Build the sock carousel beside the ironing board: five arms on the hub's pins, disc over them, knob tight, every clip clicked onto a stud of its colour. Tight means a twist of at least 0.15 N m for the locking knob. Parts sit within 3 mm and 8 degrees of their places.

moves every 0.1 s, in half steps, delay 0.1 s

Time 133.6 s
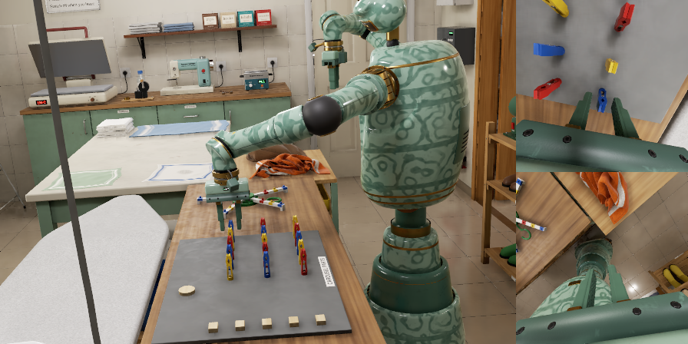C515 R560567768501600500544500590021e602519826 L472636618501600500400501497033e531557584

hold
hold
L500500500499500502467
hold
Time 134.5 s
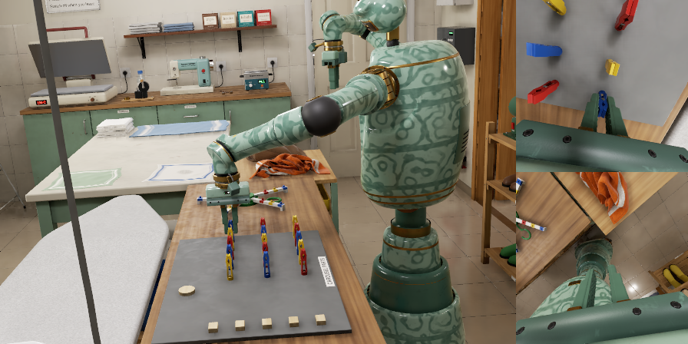C515 R560567768501600500544500590021e602519826 L472637618500600499400500497012e532557584

L501468517
L500462536
L500466567
L499476594501502498500
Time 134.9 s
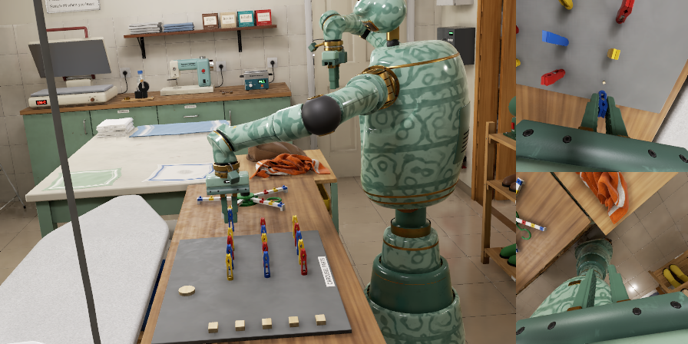C515 R561567768501600500544500590021e602519826 L472629626500600499400500497012e530557585

L499486612e446502539
L499492616502502501500
L499494616501504503500
L502500618
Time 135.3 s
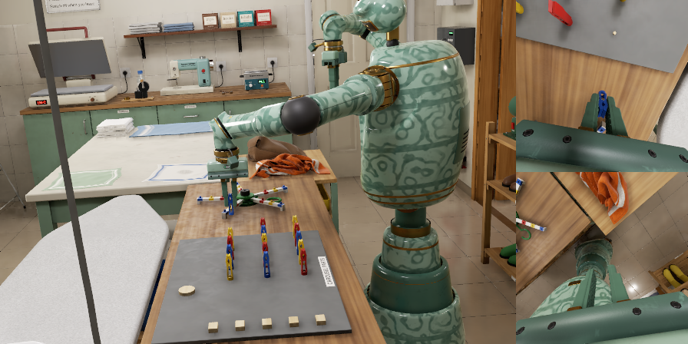C515 R561567768501600500544500590021e602519826 L472627651500600499400500499012e517558596

L500500617
L500500617500502500500
L500498617502504501500
L499498619
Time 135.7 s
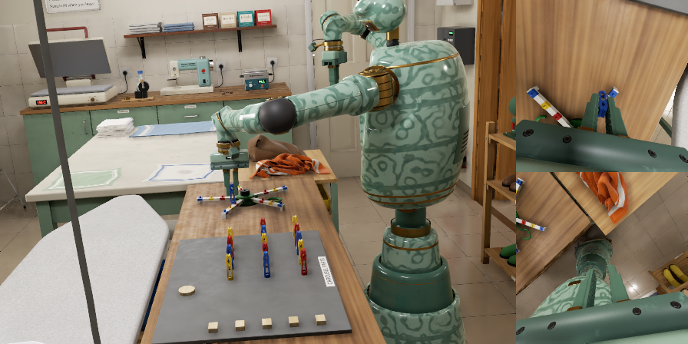C515 R560567768501600500544500590021e602519826 L472627677500600499400500501012e504560613

L499498619502502501500
L500498617
L500498617502504501500
L499500619
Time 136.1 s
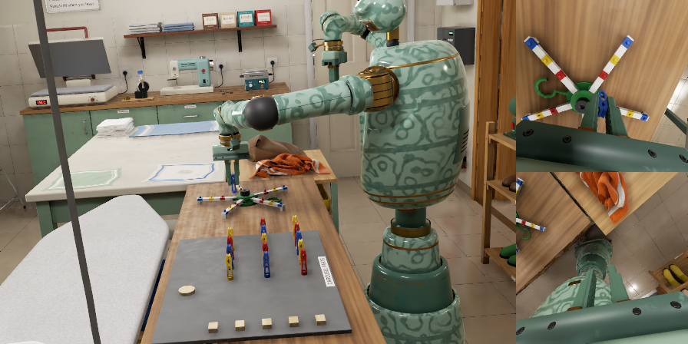C515 R560567768501600500544500590021e602519826 L472627702500600499400500503012e496561635

L501500620502502501500
L500500614502502501500
L500500607
L501502598502502501500
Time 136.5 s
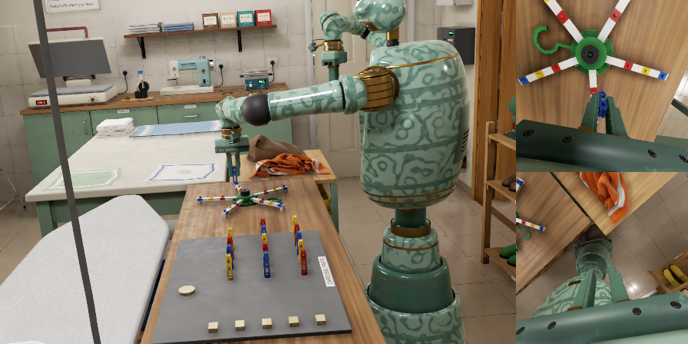C515 R560567768501600500544500590021e602519826 L472628728501600499400501504012e495562660

L501504579
L500506559501502503500
L498508537
L498510518
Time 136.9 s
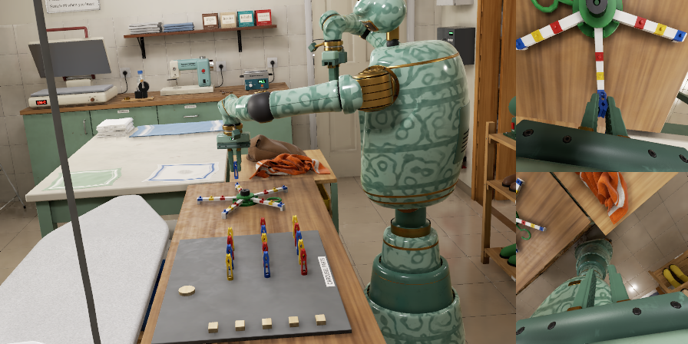C515 R561567768501600500544500590021e602519826 L472629742500600499400500505012e499564675

L498506506
hold
hold
hold
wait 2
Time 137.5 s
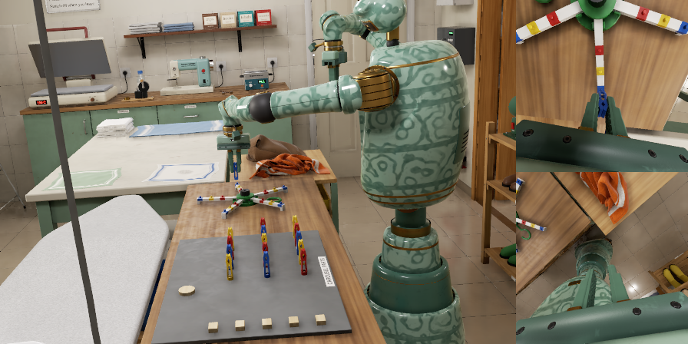C515 R561567768501600500544500590021e602519826 L471630743500600500400500505012e499565676

L499498497
hold
L501500498
L501500498
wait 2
L503504499e500496500
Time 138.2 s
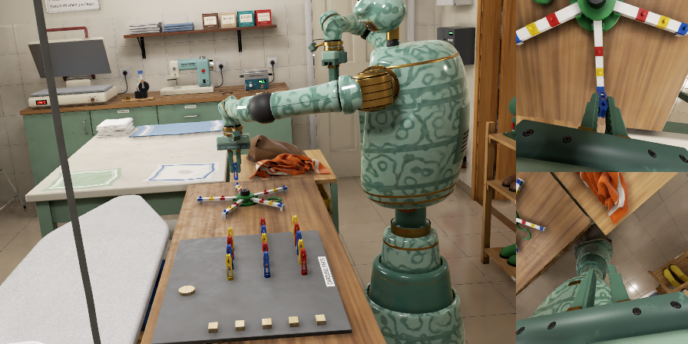C515 R561567768501600500544500590021e602519826 L471630742500600500400500505012e499565676

L506508499501502498500e498498499
L504510500
L501510498500498500500
L501508498500484500500
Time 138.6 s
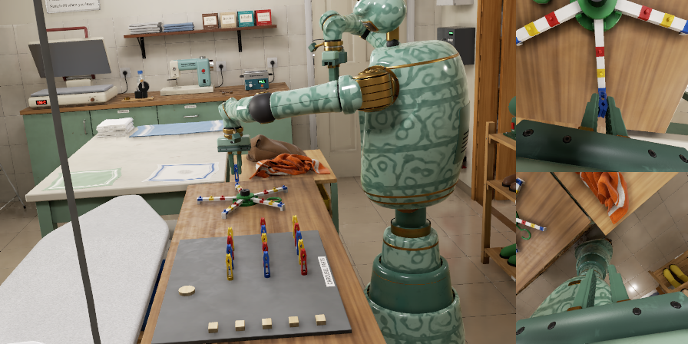C515 R560567768501600500544500590021e602519826 L472632742500600500400500505012e499565676

L500508500500470500500
L502508501501464503500
L503508499501468503500
L501510498500480500500
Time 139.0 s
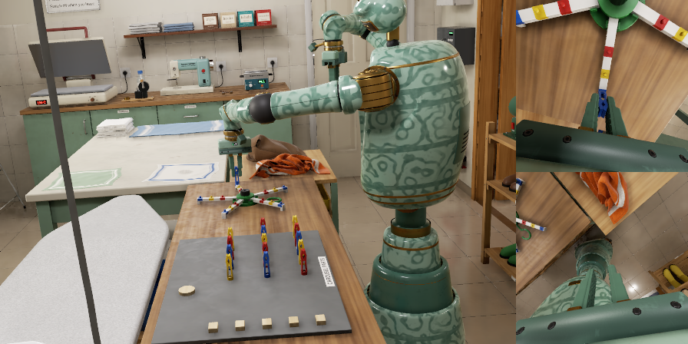C515 R561567768501600500544500590021e602519826 L472634742499600500402499481012e499565676

L501512498
L501516498
L501522498
hold
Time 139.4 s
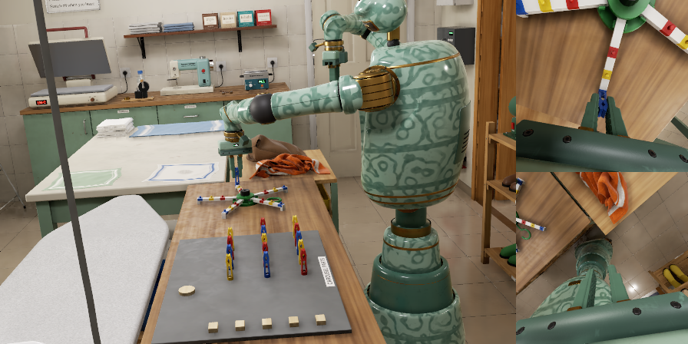C515 R561567768501600500544500590021e602519826 L472635742500600500402500478012e499566676

hold
L499512497
L501502498
L501494498
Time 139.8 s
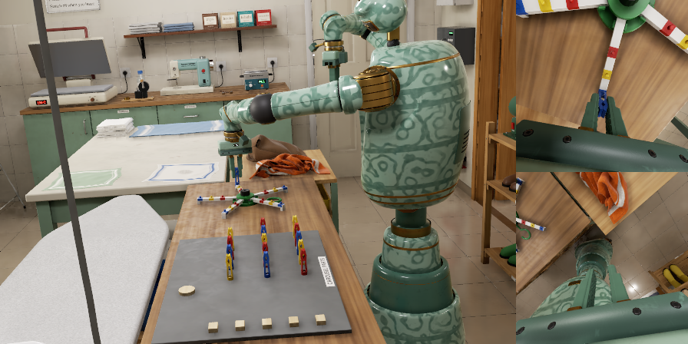C515 R561567768501600500544500590021e602519826 L472635742500600500402500478012e499566676

L501488498
hold
L500494500
hold
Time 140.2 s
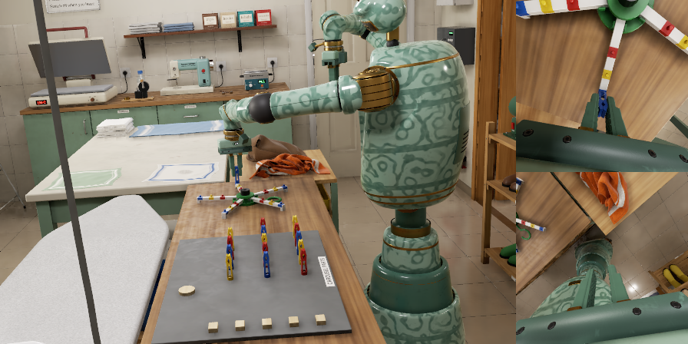C515 R561567768501600500544500590021e602519826 L472633742500600500402500478012e499565676

hold
L501498498
hold
L501500498
L501504498
L500506500
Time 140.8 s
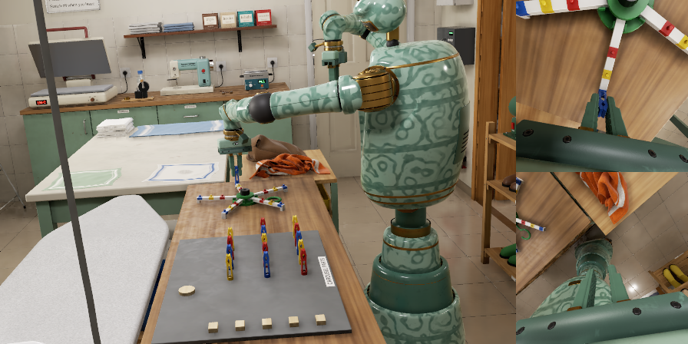C515 R560567768501600500544500590021e602519826 L472634742500600500402500478012e499565676

hold
hold
hold
L501498498500500500521
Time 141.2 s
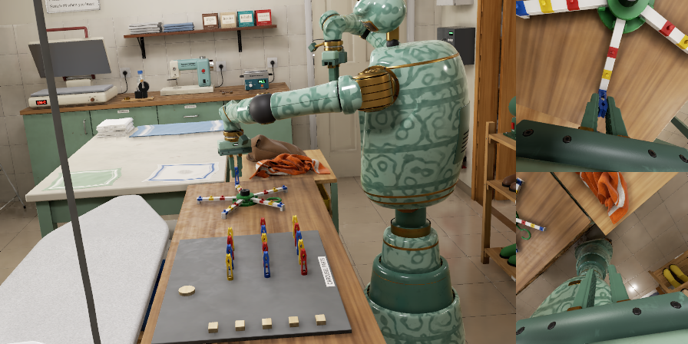C515 R561567768501600500544500590021e602519826 L472634742500600500402500478012e499566676

hold
hold
hold
L500494500
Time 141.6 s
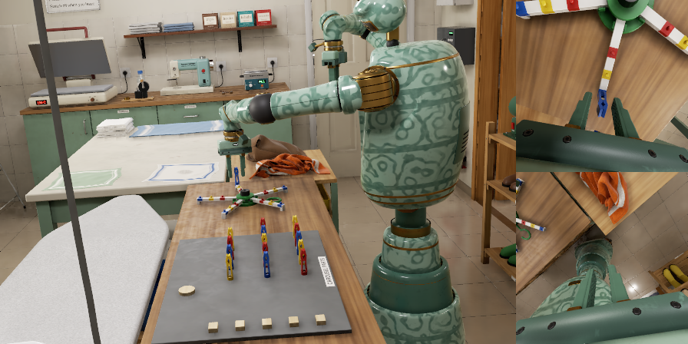C515 R561567768501600500544500590021e602519826 L472634742500600500402500478033e499565676

L500484500
L500466500
L503446499
L497430479
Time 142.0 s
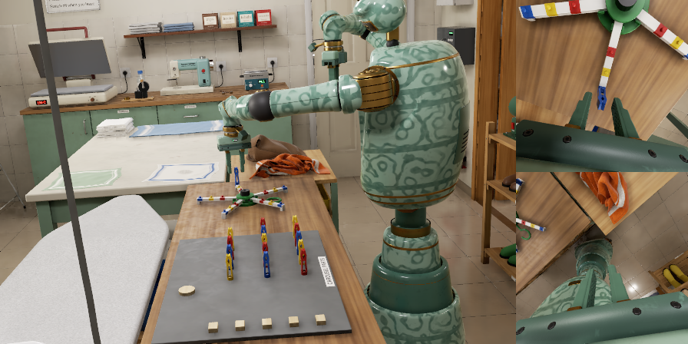C515 R560567768501600500544500590021e602519826 L472627742500600500402500478033e498562675

L487422446500502500500
L479430410e479454408
L477452380501504498500e482466384
L482472367501506498500
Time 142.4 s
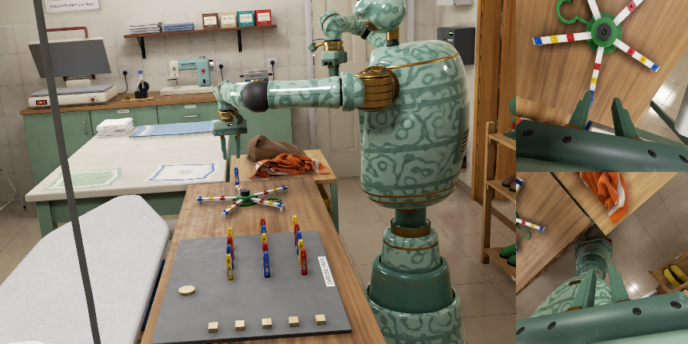C515 R561567768501600500544500590021e602519826 L468613724499600500402499480033e494553656

L490486365498506499500
L498494367498506499500
L505498370499506497500
L514500371499506497500
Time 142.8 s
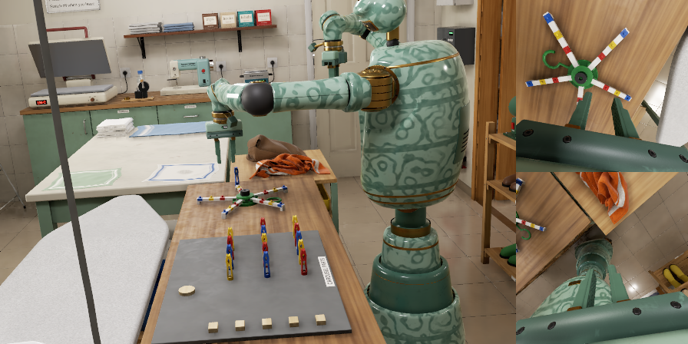C515 R561567768501600500544500590021e602519827 L467611696499600501401499485033e497552629

L523502372497506498500
L532502378497504498500
L539502380498504499500
L547502383498506499500
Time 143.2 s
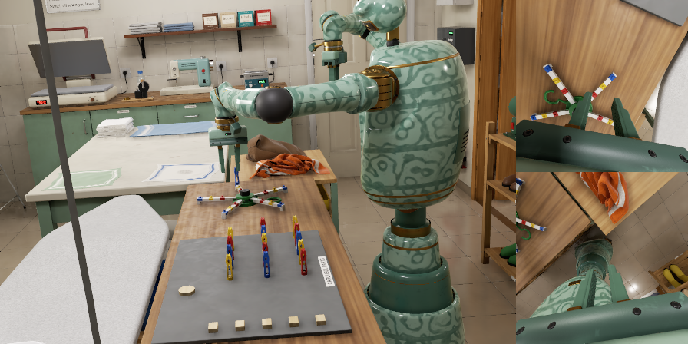C515 R560567768501600500544500590021e602519827 L473611669499600500401499488033e509553605

L556500384499506497500
L566500388499506497500
L575502391498506499500
L583506394498506499500
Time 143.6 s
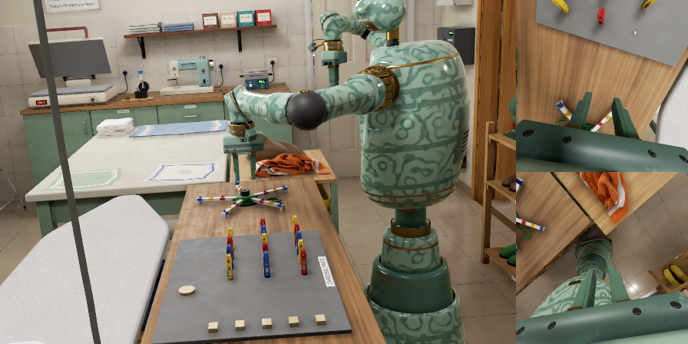C515 R560567768501600500544500590021e602519827 L487611645499600501400499493033e530554585

L591512397499506497500e626506434
L592522405e635510447
L592534417499504497500e631510463
L578544434498504496500e607508479
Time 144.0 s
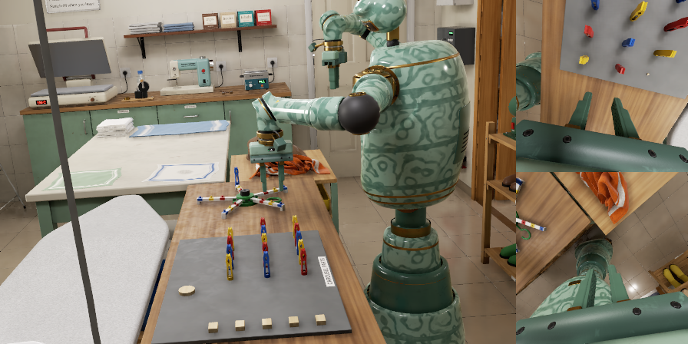C515 R561567768501600500544500590021e602519826 L506616625499600501400499497033e559556574

L553550458e571508489
L530548476498502499500e537512498
L512534489e514510500
L504518498e500500500
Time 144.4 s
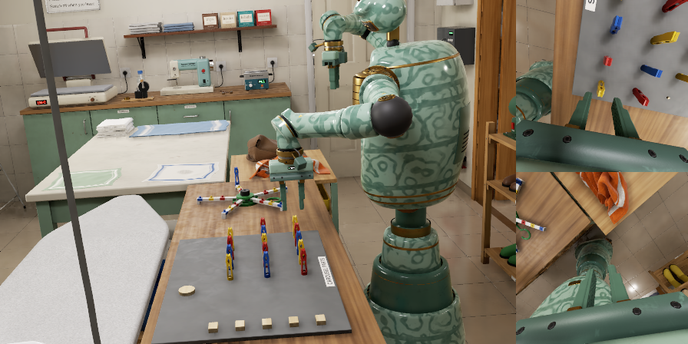C515 R560567768501600500544500590021e602519826 L514625619500600500400500498033e569558573

hold
hold
hold
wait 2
L501510498
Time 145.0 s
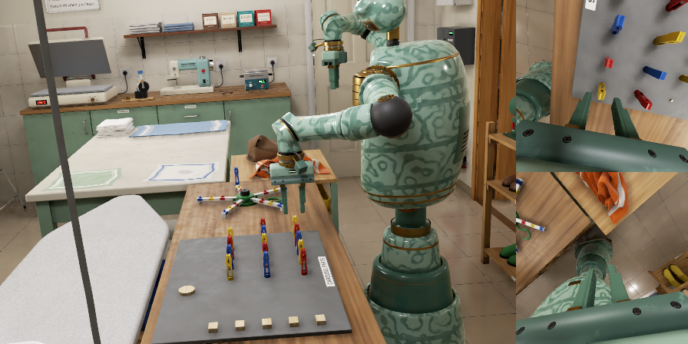C515 R561567768501600500544500590021e602519826 L514626619500600500400500498033e569558573

L501522498
L501536498
L501544498
L503538499e492510502
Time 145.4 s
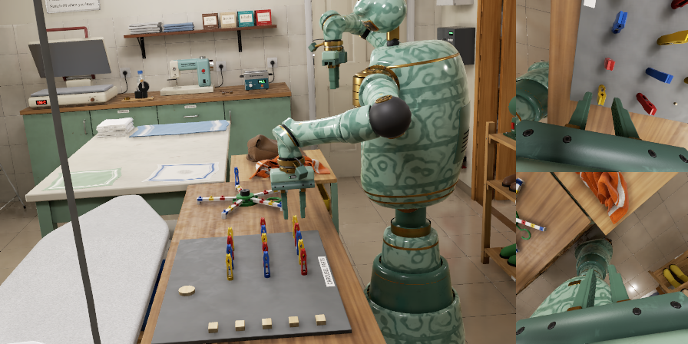C515 R561567768501600500544500590021e602519826 L514632619500600500400500498033e567558573

L501524498e497508501
L500510500e500506500
L502502501
hold
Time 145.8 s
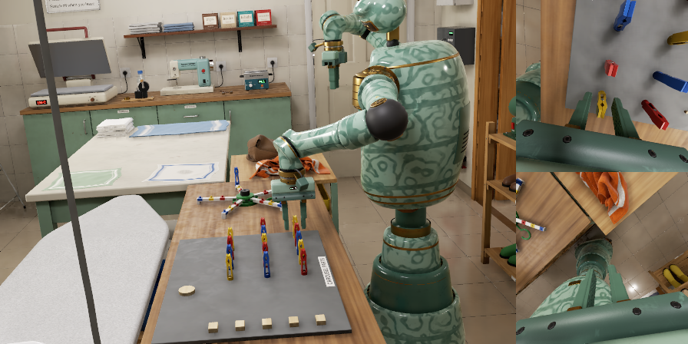C515 R561567768501600500544500590021e602519826 L514637619500600500400500498033e566560573

hold
hold
L500500500
hold
L501500503
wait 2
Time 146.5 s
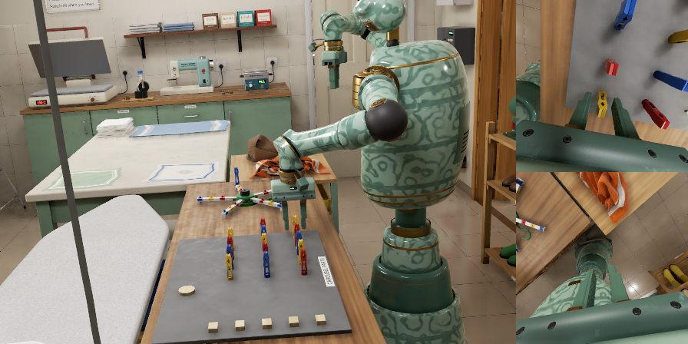C515 R561567768501600500544500590021e602519826 L514637619500600500400500498033e566559573

hold
L501498498500500500467
hold
hold
L500500500
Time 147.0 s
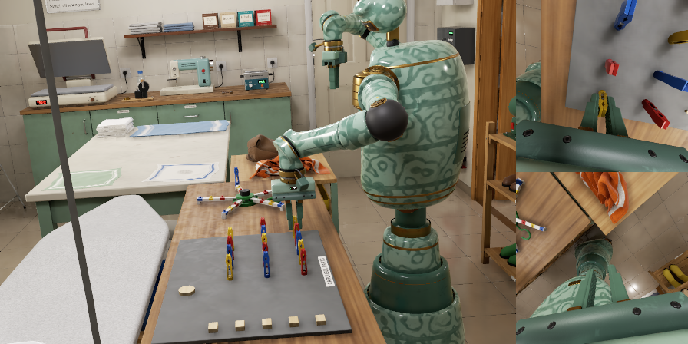C515 R561567768501600500544500590021e602519826 L514637619500600500400500498012e566559573

L500494500
L500484500
L487474508
L465464525
L435464546
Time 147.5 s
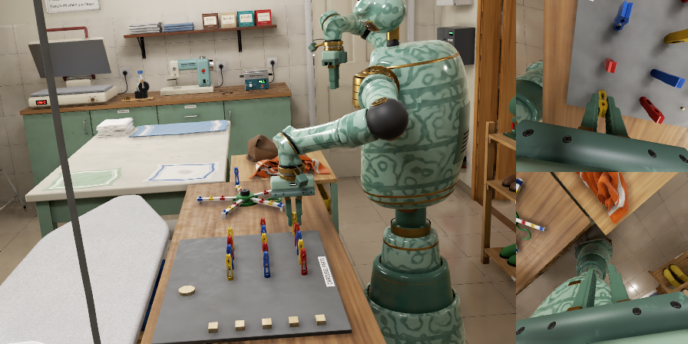C515 R561567768501600500544500590021e602519826 L512633620500600500400500498012e562558573

L406474568500502500500
L395484585
L399490594501502503500
L406494601501504503500
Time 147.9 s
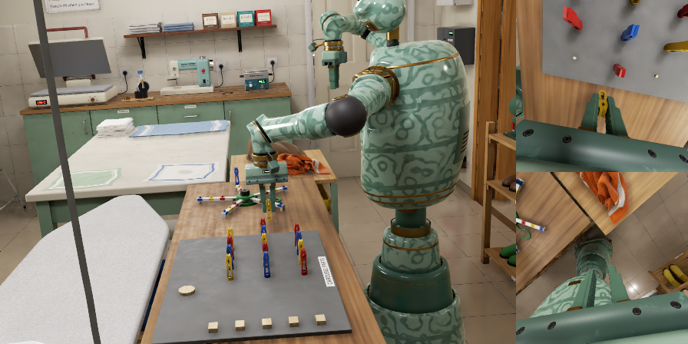C515 R560567768501600500544500590021e602519826 L492628636501600500400501499012e533556583

L418496604e390488581
L427498610501502503500e402484589
L437498609501502503500e415486595
L449500615502504501500e425492601
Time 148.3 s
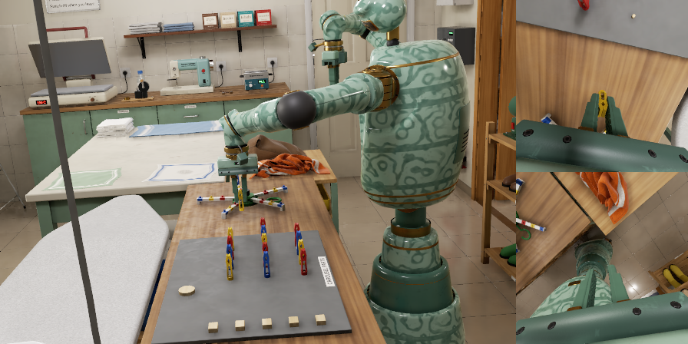C515 R560567768501600500544500590021e602518826 L475627659501600499400501501012e511553603

L461498620e436494602
L471498622501502503500
L481498626501502503500
L493498632
